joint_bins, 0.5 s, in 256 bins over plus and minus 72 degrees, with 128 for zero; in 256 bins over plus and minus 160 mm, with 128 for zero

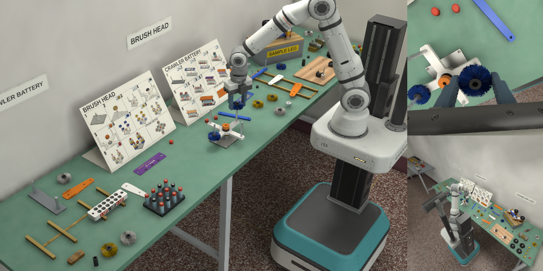R joints 61 21 115 0 45 52, 285 -406 133, -1 0 -100, -92 39 0, 50. Torso joints 416. Base. Camera 1761 606 1239, -63 -51 -58, -63 78 0

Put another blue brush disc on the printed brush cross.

128 129 128 128 127 128 108 128 128 128 128
